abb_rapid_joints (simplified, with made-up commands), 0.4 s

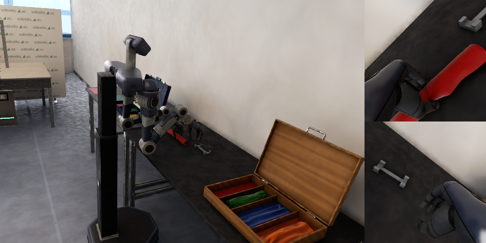R joints -26 7 28 128 -1 -97 -4, 411 -199 1023, 1 0 -100, 100 0 1, 24, tips 15 27 124, 21 66 125, 4 66 125, -13 67 122, -28 69 109. L joints 25 2 -27 98 5 -63 -4, 476 171 873, 0 -3 -100, -99 10 0, 24, tips 22 -20 125, 20 -60 128, 4 -57 127, -13 -55 121, -27 -49 109. Torso joints 686. Base. Camera -459 -1749 1799, 42 84 -35, 90 -42 8
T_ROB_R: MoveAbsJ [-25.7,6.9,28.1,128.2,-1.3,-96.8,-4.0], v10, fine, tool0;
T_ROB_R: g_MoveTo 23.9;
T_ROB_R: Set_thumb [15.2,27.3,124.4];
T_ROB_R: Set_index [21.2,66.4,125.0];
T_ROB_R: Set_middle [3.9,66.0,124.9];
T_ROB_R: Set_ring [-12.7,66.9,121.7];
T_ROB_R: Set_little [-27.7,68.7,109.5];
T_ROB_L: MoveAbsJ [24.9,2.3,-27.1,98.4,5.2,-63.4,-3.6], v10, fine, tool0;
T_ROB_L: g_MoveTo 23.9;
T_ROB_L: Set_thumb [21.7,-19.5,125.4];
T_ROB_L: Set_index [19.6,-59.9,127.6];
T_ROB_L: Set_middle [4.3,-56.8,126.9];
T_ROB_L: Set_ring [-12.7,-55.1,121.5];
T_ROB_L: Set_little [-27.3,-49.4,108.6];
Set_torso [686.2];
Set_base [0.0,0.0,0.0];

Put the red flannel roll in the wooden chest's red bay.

T_ROB_R: MoveAbsJ [-25.7,6.6,28.1,128.2,-1.2,-96.6,-3.9], v10, fine, tool0;
T_ROB_R: Set_thumb [15.4,27.5,124.1];
T_ROB_R: Set_index [21.2,66.5,125.0];
T_ROB_R: Set_middle [3.9,66.3,124.9];
T_ROB_R: Set_ring [-12.7,67.4,121.7];
T_ROB_R: Set_little [-27.8,68.5,109.4];
T_ROB_L: MoveAbsJ [24.6,3.5,-27.1,100.9,5.3,-67.0,-2.8], v50, fine, tool0;
T_ROB_L: g_MoveTo 8.9;
T_ROB_L: Set_thumb [19.4,-62.1,110.3];
T_ROB_L: Set_index [19.6,-32.9,116.6];
T_ROB_L: Set_middle [4.9,-43.4,120.4];
T_ROB_L: Set_ring [-12.0,-50.9,119.9];
T_ROB_L: Set_little [-26.9,-49.4,109.0];
Set_base [-0.1,-0.1,0.0];
